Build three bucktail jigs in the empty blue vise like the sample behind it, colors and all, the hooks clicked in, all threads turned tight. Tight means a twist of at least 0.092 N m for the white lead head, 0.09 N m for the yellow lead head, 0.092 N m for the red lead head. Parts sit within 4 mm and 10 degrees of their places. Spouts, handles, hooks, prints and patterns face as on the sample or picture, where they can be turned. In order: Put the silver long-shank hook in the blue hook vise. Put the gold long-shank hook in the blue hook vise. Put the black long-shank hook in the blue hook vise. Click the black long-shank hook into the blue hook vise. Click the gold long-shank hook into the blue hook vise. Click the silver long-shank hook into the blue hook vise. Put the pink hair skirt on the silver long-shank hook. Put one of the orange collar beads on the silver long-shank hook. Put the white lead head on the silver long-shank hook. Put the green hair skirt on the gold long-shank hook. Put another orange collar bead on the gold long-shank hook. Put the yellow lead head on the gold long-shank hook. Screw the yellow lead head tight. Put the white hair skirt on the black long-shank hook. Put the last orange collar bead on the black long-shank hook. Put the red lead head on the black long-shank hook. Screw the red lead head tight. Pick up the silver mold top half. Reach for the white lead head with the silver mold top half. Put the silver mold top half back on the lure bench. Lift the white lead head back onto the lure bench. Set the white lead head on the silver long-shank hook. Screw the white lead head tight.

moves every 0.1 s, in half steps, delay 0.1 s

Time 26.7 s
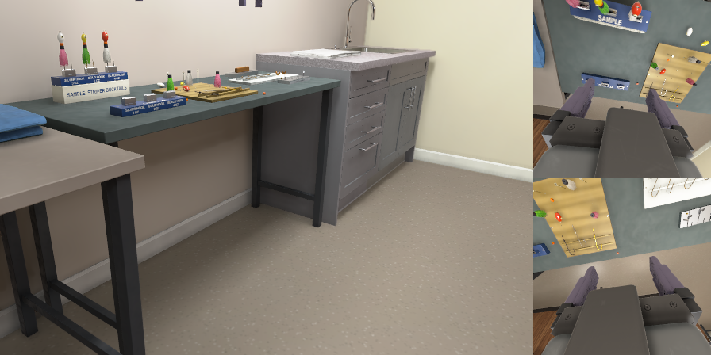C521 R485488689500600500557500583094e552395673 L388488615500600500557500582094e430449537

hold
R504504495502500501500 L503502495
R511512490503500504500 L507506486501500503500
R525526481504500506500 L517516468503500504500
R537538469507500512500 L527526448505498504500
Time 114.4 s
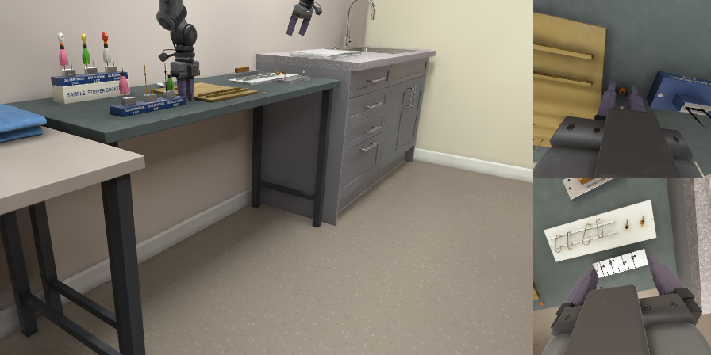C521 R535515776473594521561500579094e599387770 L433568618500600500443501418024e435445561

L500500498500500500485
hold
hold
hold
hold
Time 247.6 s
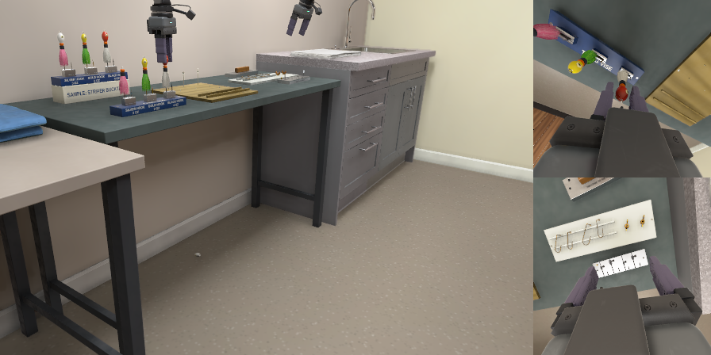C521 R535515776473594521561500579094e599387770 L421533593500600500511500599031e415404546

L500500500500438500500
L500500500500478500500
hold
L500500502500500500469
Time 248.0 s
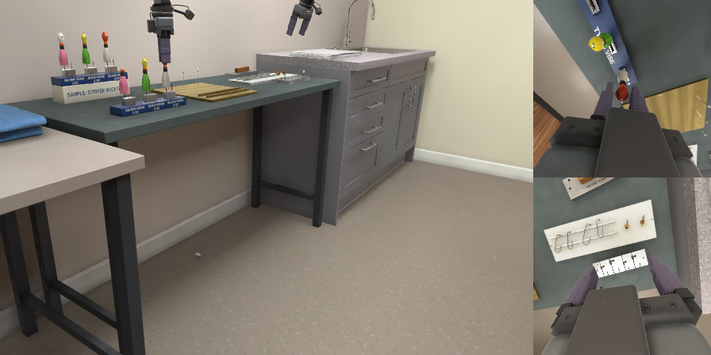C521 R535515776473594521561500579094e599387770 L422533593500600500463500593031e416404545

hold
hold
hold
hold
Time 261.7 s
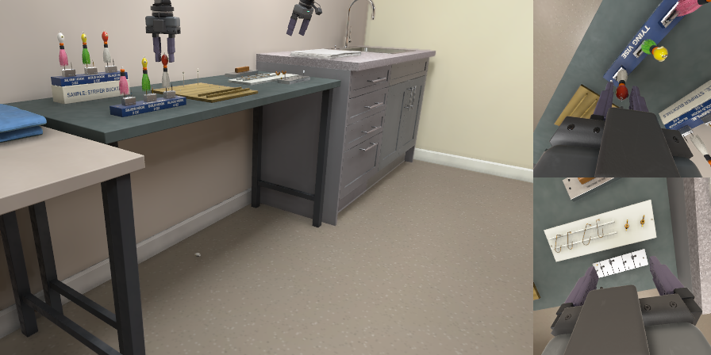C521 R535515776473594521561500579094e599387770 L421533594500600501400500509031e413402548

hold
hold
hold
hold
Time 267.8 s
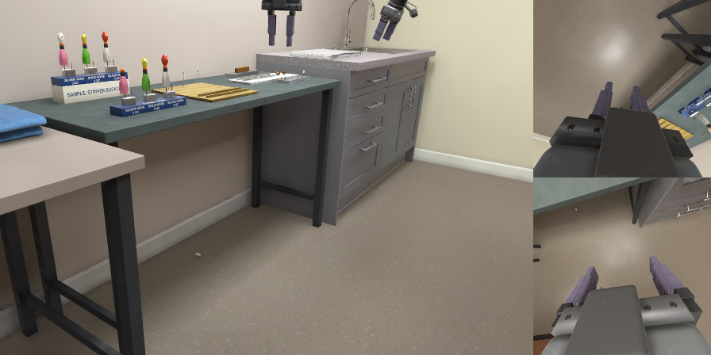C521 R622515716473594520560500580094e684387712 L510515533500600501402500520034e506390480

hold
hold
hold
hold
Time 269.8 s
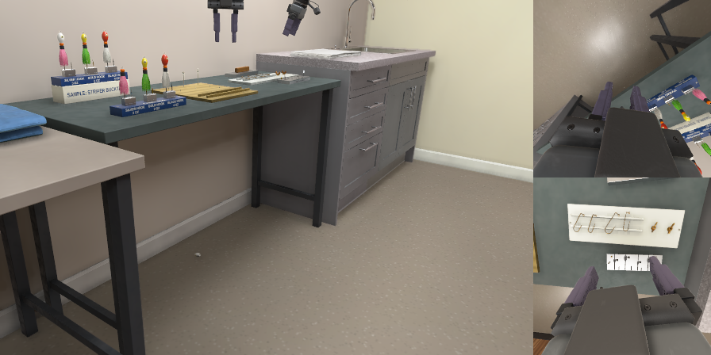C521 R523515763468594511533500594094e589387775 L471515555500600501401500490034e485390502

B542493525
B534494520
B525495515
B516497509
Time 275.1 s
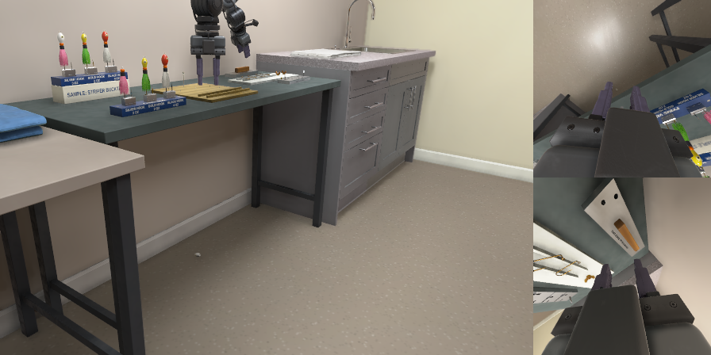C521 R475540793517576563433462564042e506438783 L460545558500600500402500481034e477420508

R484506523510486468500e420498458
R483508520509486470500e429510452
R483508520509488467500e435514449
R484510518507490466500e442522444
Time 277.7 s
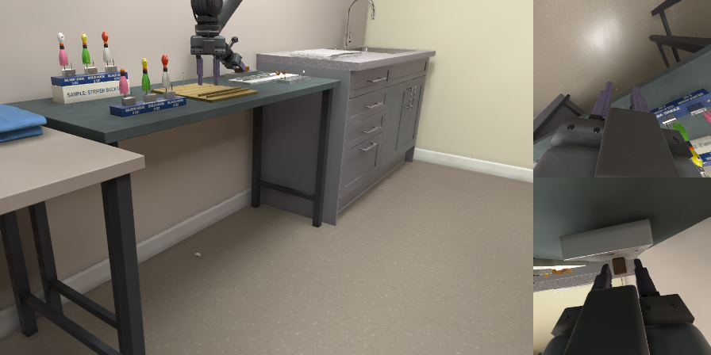C521 R470560806539550577411500545042e479463747 L460545558500600500402500481034e477420508

R500500500
R500498500500500500460
R500498500500500500460
R500500500500500500460
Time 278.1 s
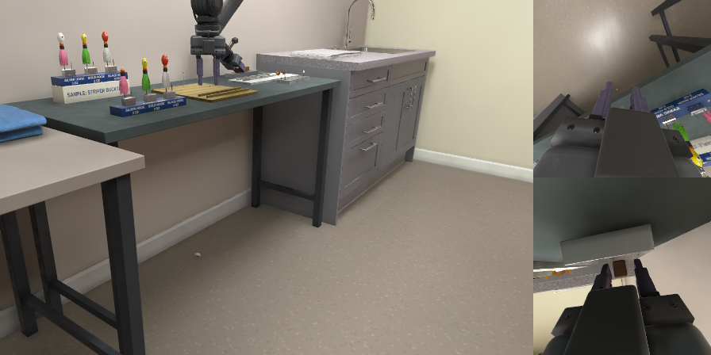C521 R470561806539550577411500545042e479463747 L460545558500600500402500481034e477420508

hold
R500500500500500500463
hold
hold
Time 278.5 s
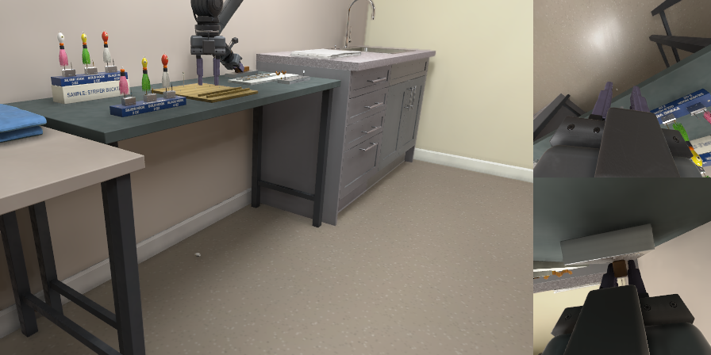C521 R470561806539550577411500545022e479463747 L460545558500600500402500481034e477420508

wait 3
R500498500
R500496500
R500492500
Re507494515
R499492504
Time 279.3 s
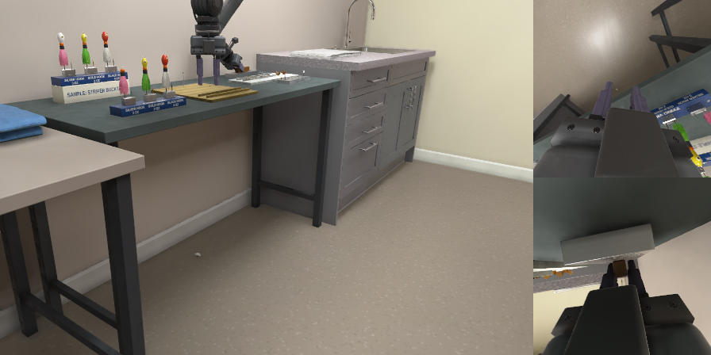C521 R470561805539550577411500545022e479462748 L460545558500600500402500481034e477420508

hold
hold
hold
R500486500
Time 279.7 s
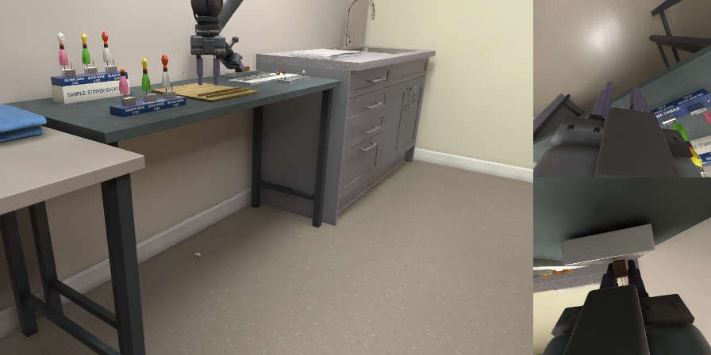C521 R470560806539551577411500545022e480462749 L460544558500600500402500481034e477420508

R500474500
R498462503
R498450503
R497448500503500500500e489456526
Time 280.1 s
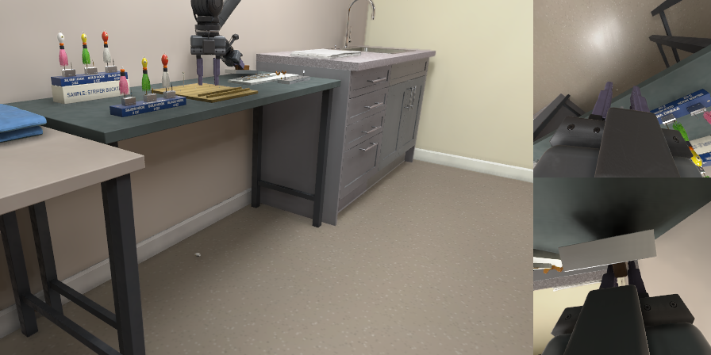C521 R470556806538551577411500545022e480458754 L460544558500600500402500481034e477420508

R497450500e478454514
R500450500e474452509
R502452501e478452507
R500460503e482464504
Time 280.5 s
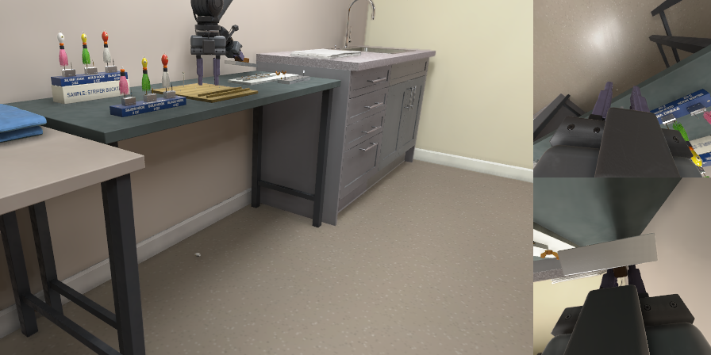C521 R470545805538551577411500545022e477447759 L460544558500600500402500481034e477420508

R499470502e487476501
R500482500e491490499
Re495498497
hold
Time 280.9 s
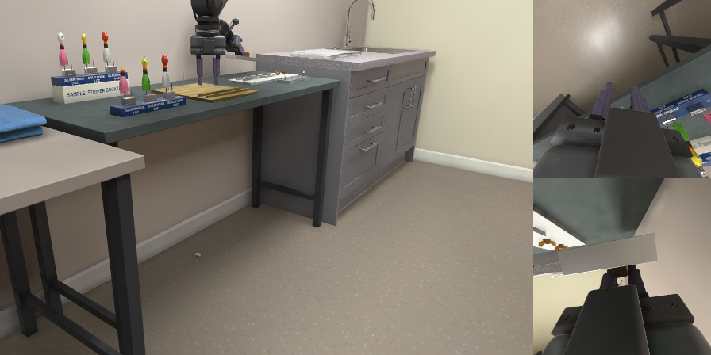C521 R470539806538551577411500545022e475440761 L460544558500600500402500481034e477420508

hold
R499496502504500498500
hold
hold
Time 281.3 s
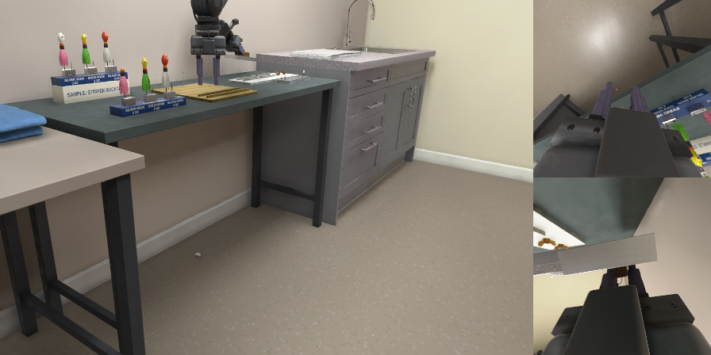C521 R470540806539550577411500545022e474440760 L460545558500600500402500481034e477420508

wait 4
R499494502
hold
hold
hold
R500490503 L499500502500454500500
R500484503 L499500502500408500500
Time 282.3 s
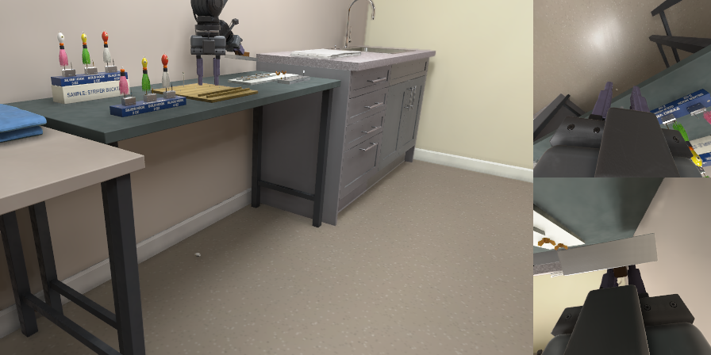C521 R470539806539550577411500545022e474440760 L460545558500600500402500481034e477420508

R499480502e493482500 L500500503500392500500
R499478502e491480499 L502502501500390500500
R497478500e493482500 L500500500501390498500
R500482500e494486498 L499500502501390498500
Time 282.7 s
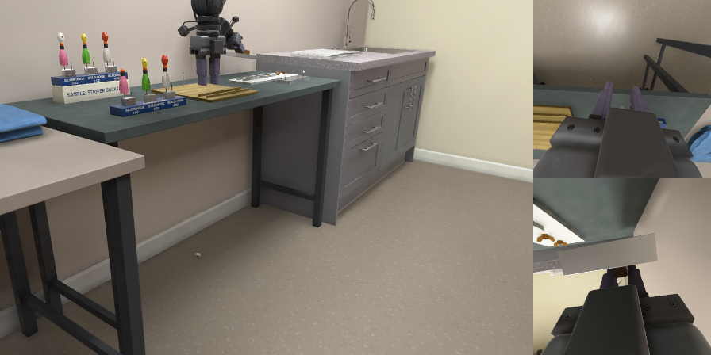C521 R470536806538550577411500545022e474437761 L460545558500600500442500419034e477420508

R500488500e493492495 L499500502500390500500
L499500502500392500500
L502502501500392500500
L499500502500390500500
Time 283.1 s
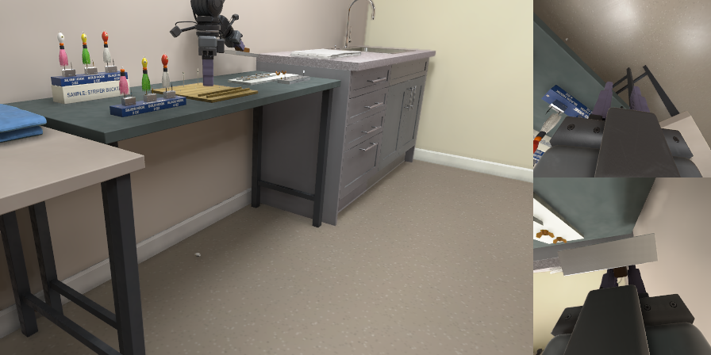C521 R470534806539550577411500545022e473435761 L460545558500600501521501402034e477420508

L499500502500390500500
L499500502500390500500
L499500502500390500500
L499500502501390498500
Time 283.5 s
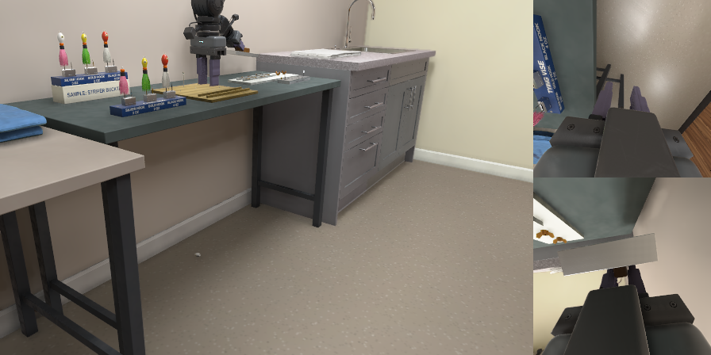C521 R470534806539550577411500545022e473435761 L460545558499600500586501450034e477420508

L499500502501390498500
L500500500500390500500
L500500503500390500500
L500500503500398500500
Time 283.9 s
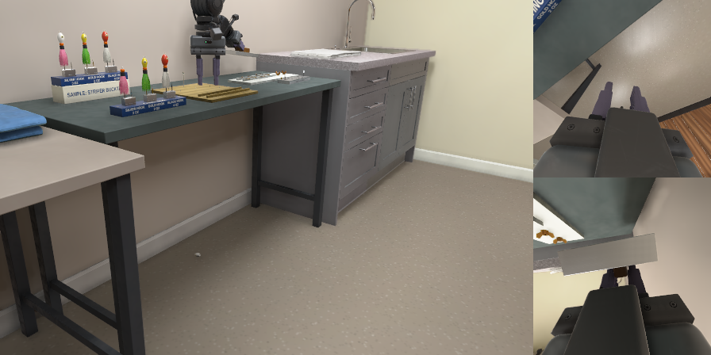C521 R470534806539550577411500545022e473435761 L460544558500600500595500530034e477420508

L499502502500438500500
L499502502500478500500
L499500502
hold
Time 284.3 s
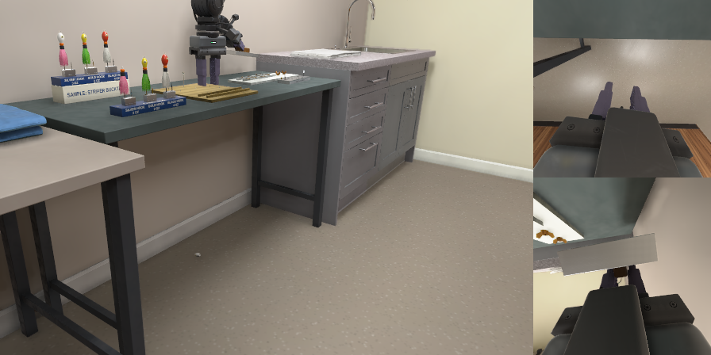C521 R470534806539550577411500545022e473435761 L460545558500600500570500572034e477421508

hold
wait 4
B498502499
B494506496
L502500501 B488512493
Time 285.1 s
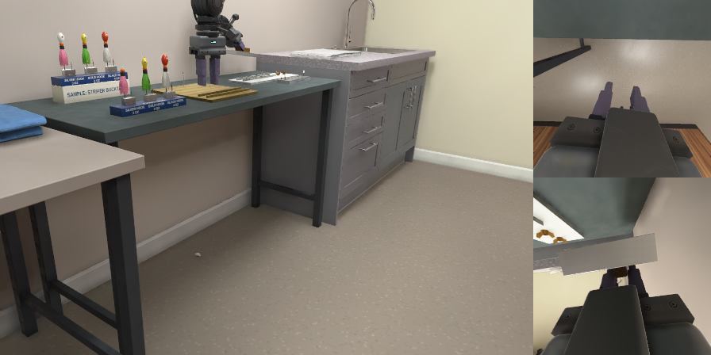C521 R471534806539550577411500545022e473435761 L460545558499600500570500572034e477421507

B482519489
L501500498 B477525486
B472531482
B467536479
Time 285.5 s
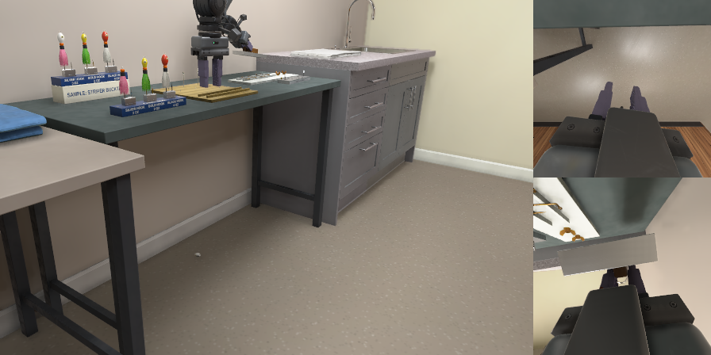C521 R482534797542550576412500548022e482435753 L463545550500600500572500569034e478421500

B463540477
B460544475
B457547473
B455549472
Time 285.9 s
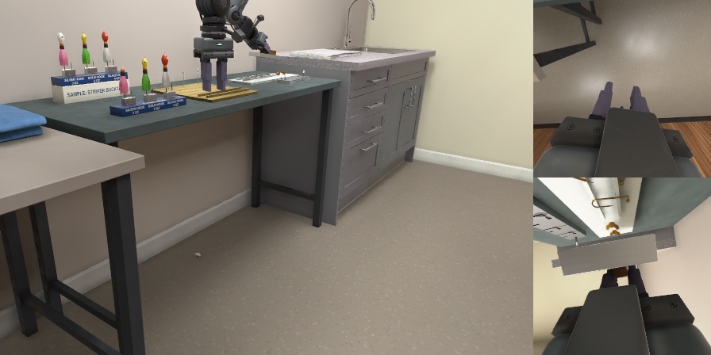C521 R505534778547550573416500555022e500435735 L467545533500600500577500563034e479421483

B454551471
B454551471
B454551471
B456549472
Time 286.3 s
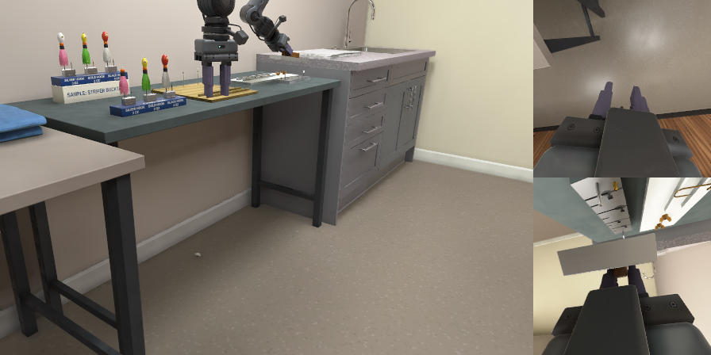C521 R531534752553550568421500562022e522435711 L471545511500600500583500556034e478421461

B457547473
B460544474
B463541476
B467537479
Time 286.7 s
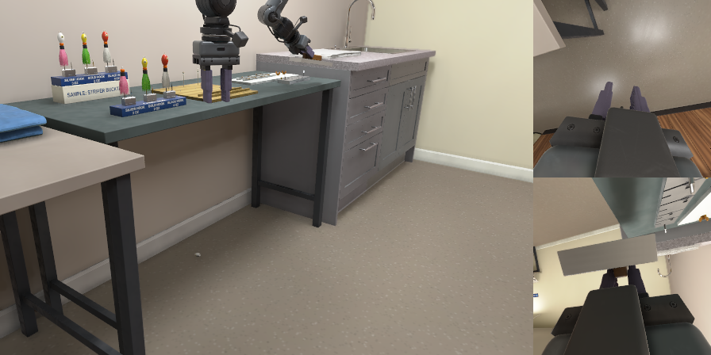C521 R552535726559550563427500568022e540435686 L473545492500600500587500549034e475421441

B471531482
B476525485
B482520489
B488514492
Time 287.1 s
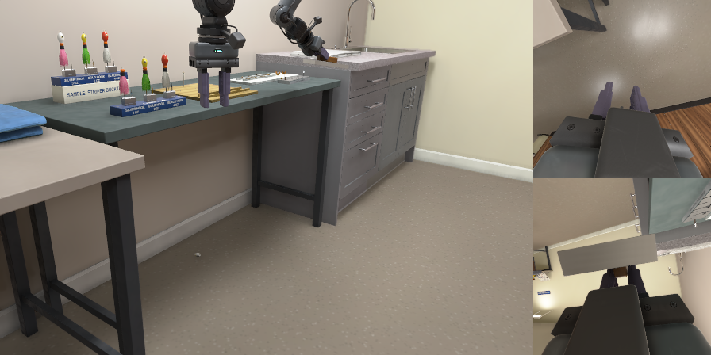C521 R564535709562550560430500572022e551435668 L473545479500600500590500545034e473421427

B493507496
hold
hold
hold
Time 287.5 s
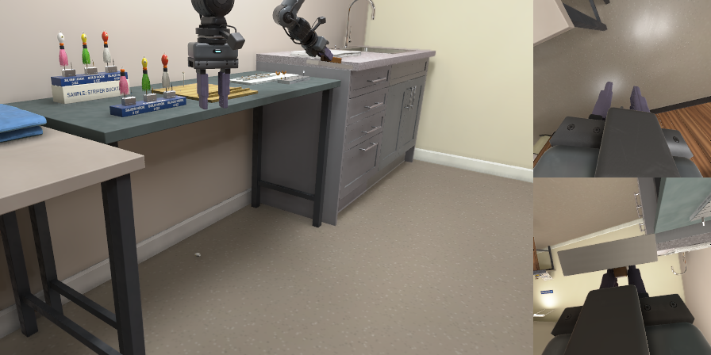C521 R567534706563550560431500573022e554435663 L473545476500600500590500544034e472421423

hold
hold
hold
hold
R497500495503500503500 L508508508502500501526
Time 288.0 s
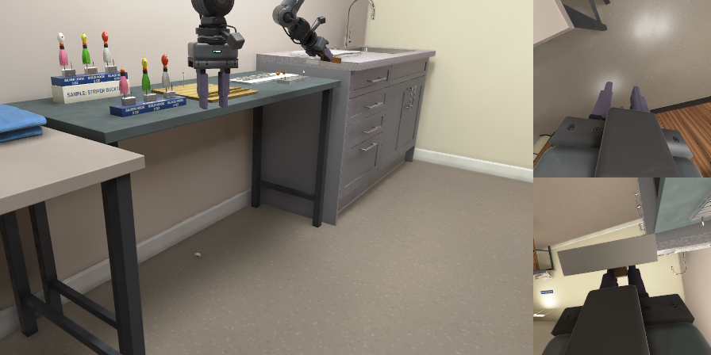C521 R567534706563550560431500573022e554435663 L473545477500600500590500544034e472421423

R494502490504502507500 L518516517504500501500
R491508481506504514500 L530524527507500504500
R485514473508504523500 L538532533509500505500
R483518464507506527500 L544536535511500505500
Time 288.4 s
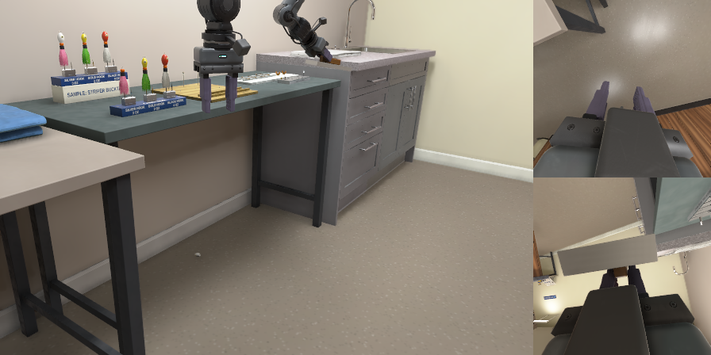C521 R565536703560553560432493573022e555434664 L476548480498600503590500544053e471423424

R482520460508508531500 L544536537511500505500
R480520459508508531500 L543534539511500505500
R480522459508510531500 L544534537511500505500
R480522459506510533500 L542534536511500505500
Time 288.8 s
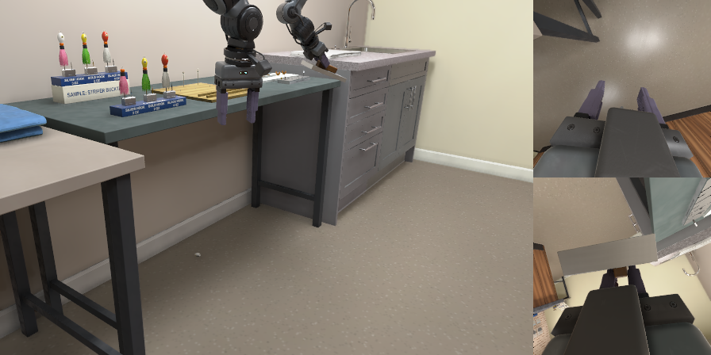C521 R561541695549563560440474576022e559433666 L486556488494599511590500544060e470432427

R480520459506510533500 L542536536511500505500
R480520459505512533500 L543536539511500505500
R478522459504512532500 L544534537511500505500
R479522457502512532500e531514509 L542534536511502505500
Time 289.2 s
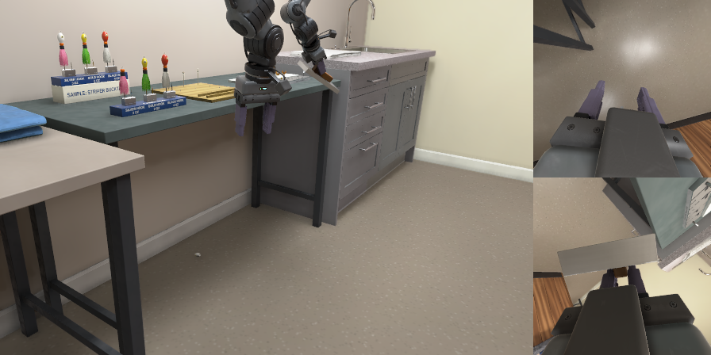C521 R557547685536573559455458579022e562434667 L495564496491598519590500544060e470444431

R480520459502512532500 L542536536511500505500e510558530
R482518460500514531500e535516508 L543534539511500505500
R478518459500514531500e540522507 L541534538509500505500
R479520457500514531500e544526506 L542534536509500505500
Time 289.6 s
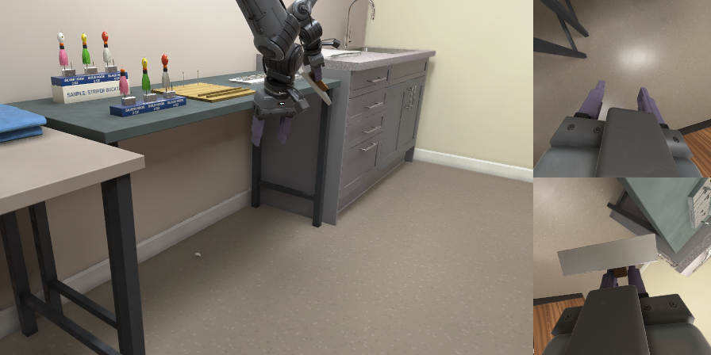C521 R552552676522580556475450583022e569437669 L505571504487595527590500543060e473456437

R479522457498514531500e543526503 L542534536511500505500
R480520459496514530500e534516503 L544534537511500505500
R480518459495514532500e526508503 L543534539511500505500
R479518457495516532500e520506503 L541534538511500505500
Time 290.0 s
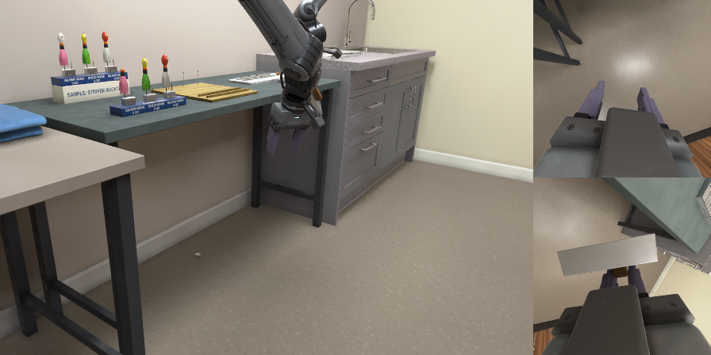C521 R548558666508585551496449586022e578443669 L514579511484593534590500543060e479469444

R479520457494516529500e518510501 L542534536511500505500
R479520455492516529500e518506503 L542534535509500505500
R479518457490516530500 L544534535509500505500
R479518457490516530500e523512498 L543534539511500505500
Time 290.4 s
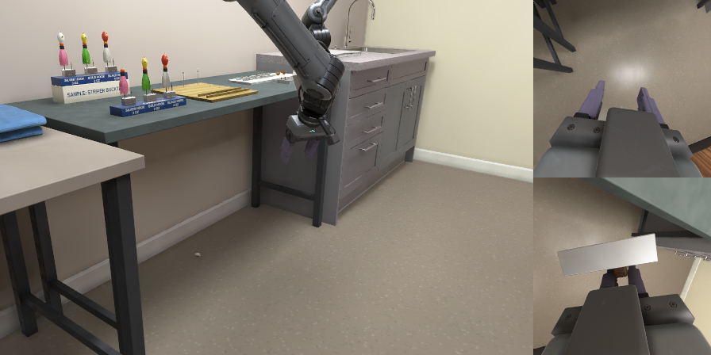C521 R543563656493588546519456588022e582445669 L523587519480589541590500543060e488480452

R479518455488516528500e528518495 L542534536511500505500
R479518455488516528500e529522493 L542534535509502505500
R477518456488516530500e525522492 L540532534509500505500
R479518457486516529500e522526489 L531524529507500504500
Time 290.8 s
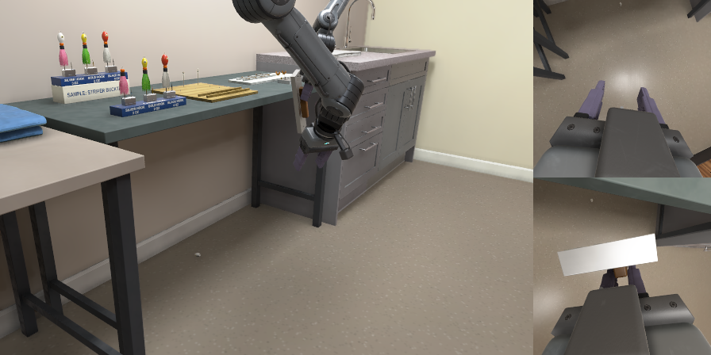C521 R538568647479590539538470588022e587449668 L533594527477585548590500543060e500488460

R481516457484516527500e520528487 L524516519505500504500
R479514457485514525500e521530485 L508510508
R479510463487512523500e519528484
R485506473491508518500
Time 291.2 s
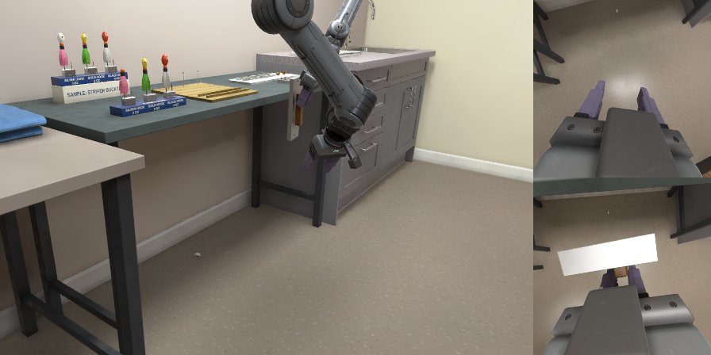C521 R534572637466589532552489585022e592455665 L538599532475582552590500543060e507493465

R490502485495506511500
R494498492496502505500
hold
R499494502501500502500
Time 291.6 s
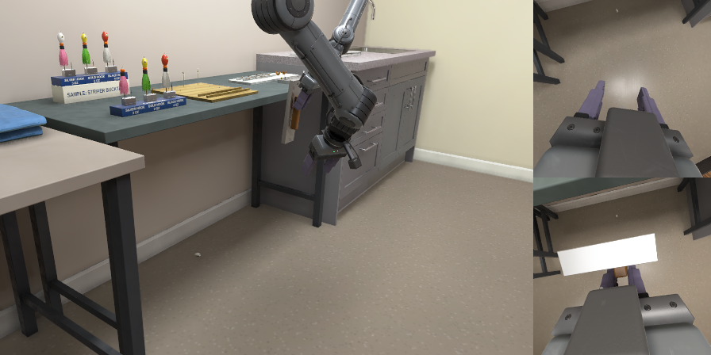C521 R532574633461587529557499582022e593458663 L538599532475582552590500543060e507492465

hold
R498496499501500504500
R498496499
hold
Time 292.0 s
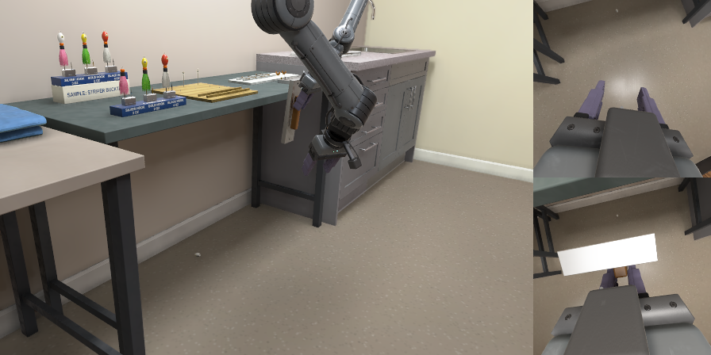C521 R532574633460587528557500582022e593458663 L538599532475582552590500543060e507492465

hold
hold
R498496501
hold
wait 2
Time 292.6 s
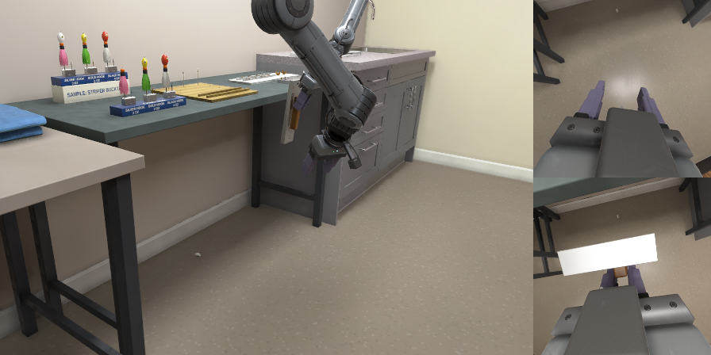C521 R532574633459587528557500582022e593458663 L538599532475582552590500543060e507492465

Re511506497
R498496499e534516489
R498496499501500502500e550522483
Re553522479
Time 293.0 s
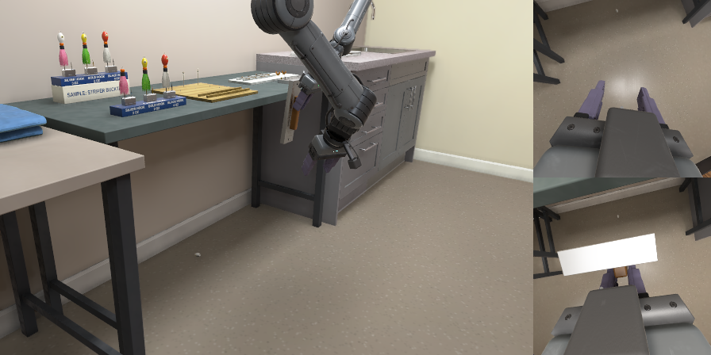C521 R532574633459587528557500582022e596460662 L538598532475582552590500543060e507492465

Re552522477
Re548522476
R499494502e547520473
Re545520471
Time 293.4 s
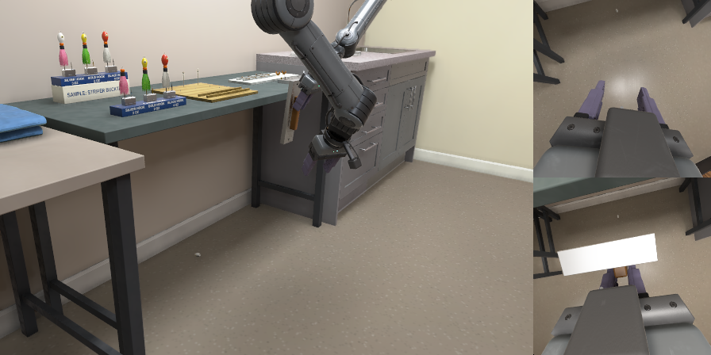C521 R532574633459587528557500582022e607465657 L538599532475582552590500543060e507492465

Re544522469
Re541522466
Re539522463
Re538522459
